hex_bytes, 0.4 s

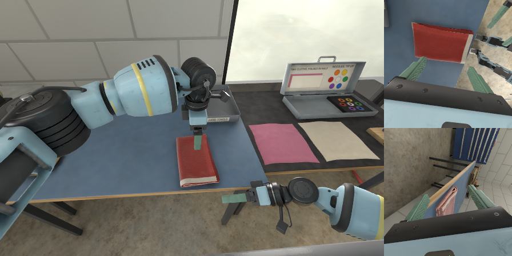R 126 532 199, -90 44 7, -43 -84 -34, 92. L 14 386 359, 0 100 0, 6 0 -100, 97. Base. Head -4 45. Camera 1381, 0 71 71, 100 0 0

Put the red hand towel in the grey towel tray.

8057F380E86967191B28F7FE78B8E3800800800309800800800800800
